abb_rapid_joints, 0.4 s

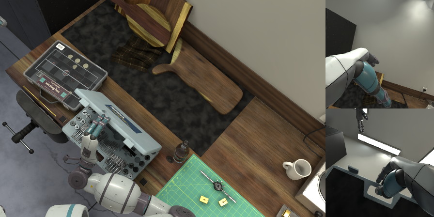R joints 19 49 -55 134 -92 -93 83, 492 -257 236, 85 -52 -5, 4 -3 100, 14, tips 21 41 154, 30 74 155, 6 76 154. L joints 94 30 -38 92 -88 65 -129, 698 -21 704, -14 -83 -54, -90 33 -27, 119, tips 21 14 152, 30 -130 154, 6 -130 154. Torso joints 551. Camera 9 -388 1476, 39 -8 -92, -5 -100 7
T_ROB_R: MoveAbsJ [18.8,48.8,-54.6,133.7,-91.5,-93.4,83.1], vmax, fine, tool0;
T_ROB_R: g_MoveTo 13.5;
T_ROB_R: Set_thumb [20.7,41.0,153.9];
T_ROB_R: Set_index [30.0,74.1,155.1];
T_ROB_R: Set_middle [5.8,75.7,154.3];
T_ROB_L: MoveAbsJ [94.5,30.3,-37.6,92.3,-88.3,64.7,-129.5], vmax, fine, tool0;
T_ROB_L: g_MoveTo 119.0;
T_ROB_L: Set_thumb [21.4,13.6,151.9];
T_ROB_L: Set_index [29.9,-129.6,153.6];
T_ROB_L: Set_middle [5.8,-130.1,154.5];
Set_torso [550.6];

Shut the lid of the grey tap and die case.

T_ROB_R: MoveAbsJ [15.2,47.0,-58.9,135.0,-94.4,-94.0,85.2], vmax, fine, tool0;
T_ROB_R: g_MoveTo 41.0;
T_ROB_R: Set_thumb [21.5,26.9,153.0];
T_ROB_R: Set_index [30.3,88.3,154.2];
T_ROB_R: Set_middle [5.6,92.5,153.5];
T_ROB_L: MoveAbsJ [94.3,30.4,-37.6,92.3,-88.3,64.7,-129.6], vmax, fine, tool0;
